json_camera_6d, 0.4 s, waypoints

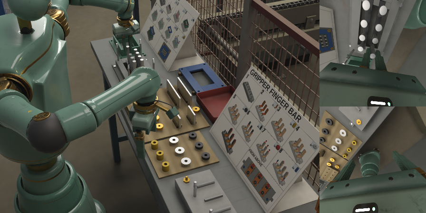R -36 100 1220, 2 80 61, -26 59 -77, 110. L -144 -262 1871, 3 80 60, -94 22 -25, 15. Base. Camera 1041, -2 -79 -61
{"right": {"position": [-0.036, 0.100, 1.220], "rotation": [0.966, 0.142, -0.216, -0.258, 0.589, -0.766], "gripper": 0.110}, "left": {"position": [-0.144, -0.262, 1.871], "rotation": [0.331, 0.562, -0.758, -0.943, 0.223, -0.246], "gripper": 0.015}, "base": [0.000, 0.000, 0.000]}

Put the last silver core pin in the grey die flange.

{"right": {"position": [-0.037, 0.100, 1.220], "rotation": [0.966, 0.142, -0.216, -0.258, 0.589, -0.766], "gripper": 0.110}, "left": {"position": [-0.143, -0.254, 1.877], "rotation": [0.331, 0.558, -0.761, -0.943, 0.228, -0.243], "gripper": 0.000}, "base": [0.000, 0.000, 0.000]}
